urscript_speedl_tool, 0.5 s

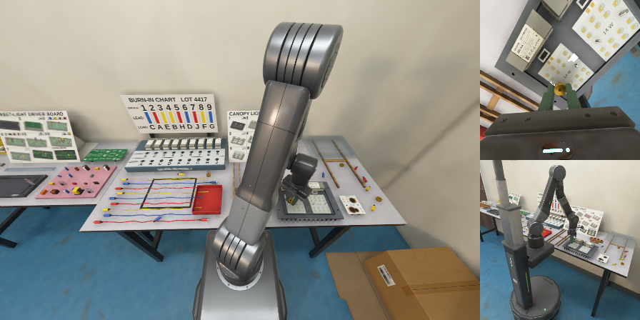R 228 635 381, 0 100 0, 70 0 -72, 22. Base. Head 0 45. Camera 709, 0 71 71, 100 0 0

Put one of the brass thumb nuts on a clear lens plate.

speedl(in_tool([0.001, 0.000, 0.027, 0.00, 0.00, 0.00]), a=5)
rq_move(224)
set_base([0.000, 0.000, 0.000])
set_head([0.00, 0.00])
